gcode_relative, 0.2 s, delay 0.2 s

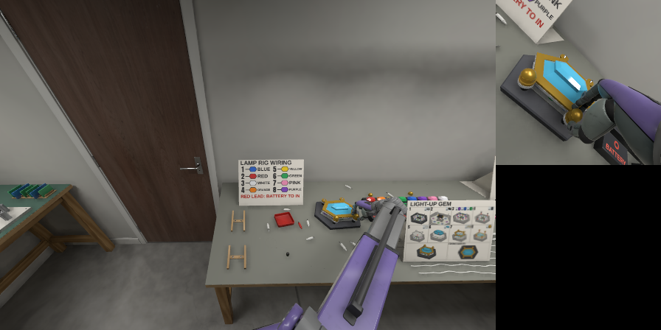R 496 -572 939, 0 0 -100, 100 -5 0, 23, tips 15 28 122, 24 65 123, 7 66 123, -8 32 79, -18 32 71. Base. Camera 42 150 1703, 80 -17 -57, -21 -98 0

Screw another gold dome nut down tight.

G91 G1 X-0.4 Y-0.2 Z0.0 A0.0 B0.0 C-7.7 S4.4
M100 (thumb) 1.0 6.3 -2.7
M100 (index) -0.2 -1.9 -0.5
M100 (middle) -0.9 -2.5 -2.1
M100 (ring) 0.0 -0.9 -2.7
M100 (little) 0.1 -0.6 -2.3
